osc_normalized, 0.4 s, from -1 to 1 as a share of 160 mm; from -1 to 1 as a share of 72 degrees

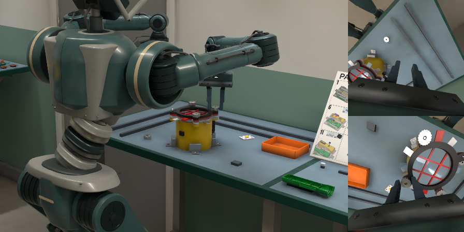R 472 -103 140, 1 1 -100, -51 86 0, 30. L 475 156 194, 0 1 -100, 82 58 0, 31. Base. Camera -1089 -1207 659, 74 61 -28, 64 -77 1

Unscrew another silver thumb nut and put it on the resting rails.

[0.006, -0.002, 0.005, -0.002, -0.001, -0.714, 0.27, 0.000, 0.000, 0.000, 0.000, 0.000, 0.000, 0.43, 0.000, 0.000, 0.000]
